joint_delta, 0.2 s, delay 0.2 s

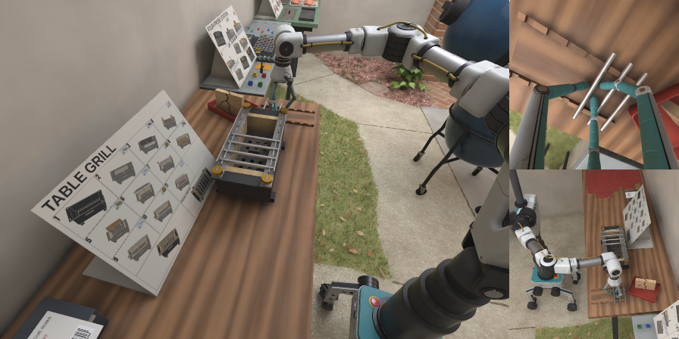R joints 102 55 -103 73 96 -85 10, 658 -492 877, -1 1 -100, 99 14 -1, 25, tips 0 -19 200, 16 10 200, -16 9 199. Torso joints 293. Base. Camera 447 443 1462, 22 -68 -70, -94 -34 3

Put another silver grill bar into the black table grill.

R500501500501500501500489t500505500i495497500m504498500 B500500500
